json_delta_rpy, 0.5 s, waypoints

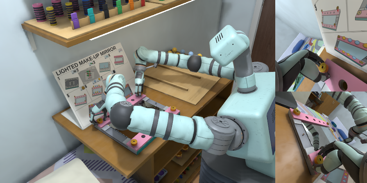R 634 -6 48, 0 1 -100, -36 93 1, 31, tips 14 18 104, 18 61 105, 3 61 105. L 652 279 46, 0 0 -100, -35 -94 1, 31, tips 13 -18 104, 18 -62 105, 3 -61 105. Base. Camera -12 802 754, 53 -64 -56, -79 -61 -5

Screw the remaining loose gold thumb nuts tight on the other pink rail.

{"right": {"position": {"x": 0.5, "y": 0.9, "z": 0.0}, "rotation": {"roll": -0.3, "pitch": -0.1, "yaw": 14.6}, "grip": 0.40, "thumb": {"thumb_x": -0.4, "thumb_y": -0.4, "thumb_z": 0.0}, "index": {"index_x": 0.0, "index_y": 0.9, "index_z": 0.4}, "middle": {"middle_x": 0.0, "middle_y": 1.0, "middle_z": 0.0}}, "left": {"position": {"x": -0.4, "y": 0.3, "z": 1.7}, "rotation": {"roll": 0.4, "pitch": 0.2, "yaw": 14.4}, "grip": 0.40, "thumb": {"thumb_x": -0.2, "thumb_y": 0.2, "thumb_z": 0.0}, "index": {"index_x": 0.0, "index_y": -0.1, "index_z": 0.0}, "middle": {"middle_x": 0.0, "middle_y": 0.4, "middle_z": -0.1}}, "base": {"forward": -0.1, "left": -0.1, "turn_left": 0.0}}
